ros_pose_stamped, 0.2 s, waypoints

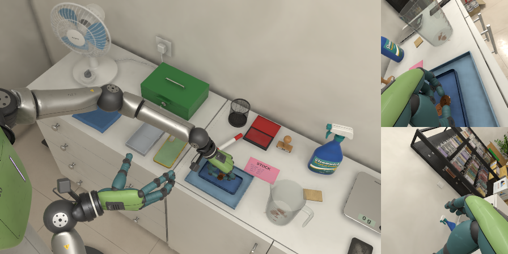R 476 -29 506, 56 83 -6, 83 -55 9, 96, tips 15 -12 123, 21 106 124, 4 106 125, -13 107 122, -28 104 102. L 726 196 23, -1 0 -100, -92 38 1, 10, tips 17 -29 107, 18 -64 107, 7 -45 63, -10 -43 56, -22 -42 51. Camera 506 -490 1270, 8 60 -80, 100 -9 3
right_pose: {position: {x: 0.4758, y: -0.0286, z: 0.5056}, orientation: {x: -0.626, y: -0.370, z: -0.619, w: 0.296}}
right_gripper: {position: 0.0960}
right_thumb: {thumb_x: 0.0149, thumb_y: -0.0120, thumb_z: 0.1231}
right_index: {index_x: 0.0211, index_y: 0.1056, index_z: 0.1242}
right_middle: {middle_x: 0.0039, middle_y: 0.1063, middle_z: 0.1253}
right_ring: {ring_x: -0.0126, ring_y: 0.1067, ring_z: 0.1216}
right_little: {little_x: -0.0282, little_y: 0.1043, little_z: 0.1022}
left_pose: {position: {x: 0.7256, y: 0.1957, z: 0.0229}, orientation: {x: 0.555, y: -0.832, z: -0.003, w: 0.002}}
left_gripper: {position: 0.0099}
left_thumb: {thumb_x: 0.0175, thumb_y: -0.0294, thumb_z: 0.1066}
left_index: {index_x: 0.0177, index_y: -0.0639, index_z: 0.1075}
left_middle: {middle_x: 0.0067, middle_y: -0.0448, middle_z: 0.0634}
left_ring: {ring_x: -0.0101, ring_y: -0.0429, ring_z: 0.0563}
left_little: {little_x: -0.0221, little_y: -0.0419, little_z: 0.0511}

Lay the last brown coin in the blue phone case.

right_pose: {position: {x: 0.4756, y: -0.0286, z: 0.5055}, orientation: {x: -0.626, y: -0.370, z: -0.619, w: 0.296}}
left_pose: {position: {x: 0.7250, y: 0.1961, z: 0.0229}, orientation: {x: 0.556, y: -0.831, z: -0.004, w: 0.000}}
left_gripper: {position: 0.0068}
left_thumb: {thumb_x: 0.0166, thumb_y: -0.0304, thumb_z: 0.1055}
left_index: {index_x: 0.0178, index_y: -0.0609, index_z: 0.1057}
left_middle: {middle_x: 0.0067, middle_y: -0.0438, middle_z: 0.0664}
left_ring: {ring_x: -0.0101, ring_y: -0.0419, ring_z: 0.0593}
left_little: {little_x: -0.0211, little_y: -0.0409, little_z: 0.0523}
